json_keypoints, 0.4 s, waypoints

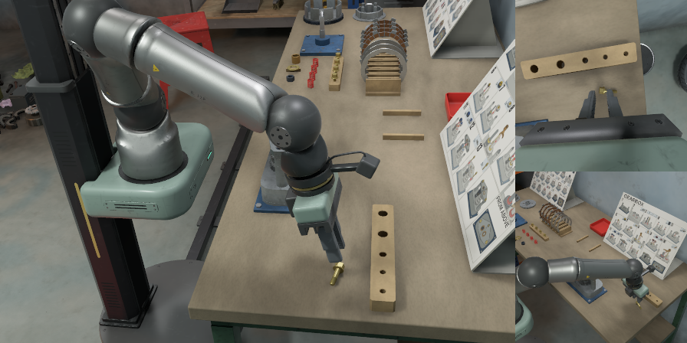R 497 -396 47, 25 -2 -97, -7 -100 0, 20. Camera 550 -1071 638, -20 81 -55, 98 18 -9
{"arm": {"points": [467.4, -394.4, 163.7, 498.3, -376.4, 47.5, 495.5, -416.5, 47.5]}}

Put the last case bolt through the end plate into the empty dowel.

{"arm": {"points": [500.8, -397.7, 168.5, 488.1, -375.3, 48.4, 513.0, -421.2, 48.6]}}
